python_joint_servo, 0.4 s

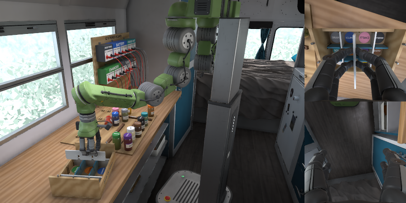R joints 80 -17 76 57 111 158 30, 150 -593 170, 0 0 -100, 100 2 0, 126, tips 18 -74 147, 18 74 147, -18 74 147, -18 -74 147. L joints 69 1 57 51 127 140 -7, 247 630 119, 1 -1 -100, -44 90 -1, 0, tips 19 5 146, 18 -10 146, -18 -8 146, -18 7 146. Torso joints 709. Base. Camera -350 1139 634, 48 -79 -37, -85 -52 0
right.servo_j([1.398, -0.298, 1.332, 0.994, 1.941, 2.758, 0.520])
right.gripper.move(0.126)
right.move_thumb(0.018, -0.074, 0.147)
right.move_index(0.018, 0.074, 0.147)
right.move_middle(-0.018, 0.074, 0.147)
right.move_ring(-0.018, -0.074, 0.147)
left.servo_j([1.208, 0.013, 0.990, 0.895, 2.209, 2.444, -0.122])
left.gripper.move(0.000)
left.move_thumb(0.019, 0.005, 0.146)
left.move_index(0.018, -0.010, 0.146)
left.move_middle(-0.018, -0.008, 0.146)
left.move_ring(-0.018, 0.007, 0.146)
torso.move(0.709)
base.move(0.000, 0.000, 0.000)

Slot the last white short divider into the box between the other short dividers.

right.servo_j([1.398, -0.299, 1.332, 0.996, 1.941, 2.758, 0.520])
left.servo_j([1.222, 0.036, 0.912, 0.916, 2.258, 2.365, -0.062])
left.move_thumb(0.018, -0.013, 0.136)
left.move_index(0.018, 0.016, 0.132)
left.move_middle(-0.018, 0.019, 0.131)
left.move_ring(-0.018, -0.016, 0.133)
